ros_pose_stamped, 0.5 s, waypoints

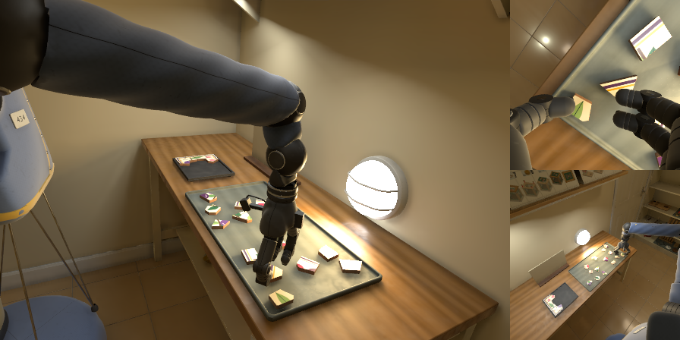R 721 -536 60, 0 1 -100, 68 73 0, 46, tips 0 -35 158, 15 33 160, -15 34 161. Base. Camera 472 -1062 519, 32 87 -37, 95 -31 7
pose: {position: {x: 0.7212, y: -0.5358, z: 0.0596}, orientation: {x: -0.365, y: -0.931, z: -0.003, w: 0.001}}
gripper: {position: 0.0465}
thumb: {thumb_x: 0.0000, thumb_y: -0.0353, thumb_z: 0.1585}
index: {index_x: 0.0152, index_y: 0.0335, index_z: 0.1605}
middle: {middle_x: -0.0152, middle_y: 0.0339, middle_z: 0.1606}
base: {forward: 0.0000, left: 0.0000, turn_left: 0.000}

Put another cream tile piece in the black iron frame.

pose: {position: {x: 0.7262, y: -0.5700, z: 0.0419}, orientation: {x: -0.415, y: -0.910, z: 0.003, w: -0.002}}
gripper: {position: 0.0466}
thumb: {thumb_x: 0.0000, thumb_y: -0.0349, thumb_z: 0.1586}
index: {index_x: 0.0152, index_y: 0.0328, index_z: 0.1604}
middle: {middle_x: -0.0152, middle_y: 0.0332, middle_z: 0.1605}
